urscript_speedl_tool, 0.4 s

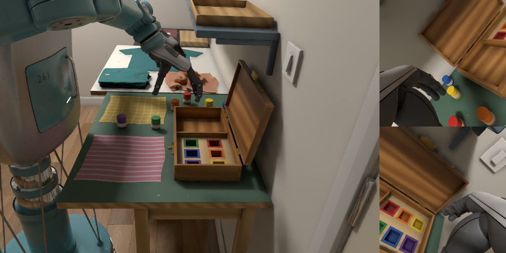R -20 335 756, 0 100 0, 99 0 -15, 96, tips 15 -12 123, 21 106 124, 4 106 125. L -64 393 1165, 5 100 -2, -98 6 19, 70, tips 15 -4 124, 21 -89 126, 4 -90 125. Base. Camera 583, 2 50 87, 100 -5 0

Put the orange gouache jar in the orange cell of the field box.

speedl(in_tool([0.000, 0.000, 0.000, 0.00, 0.00, 0.00]), a=5) # right
rq_move(0) # right
set_thumb([0.000, 0.000, 0.000]) # right
set_index([0.000, 0.000, 0.000]) # right
set_middle([0.000, 0.000, 0.000]) # right
speedl(in_tool([0.043, -0.036, 0.202, 0.21, 0.00, 0.17]), a=5) # left
rq_move(134) # left
set_thumb([0.002, -0.037, -0.005]) # left
set_index([0.000, 0.023, -0.002]) # left
set_middle([0.000, 0.013, -0.002]) # left
set_base([0.001, 0.000, 0.000])
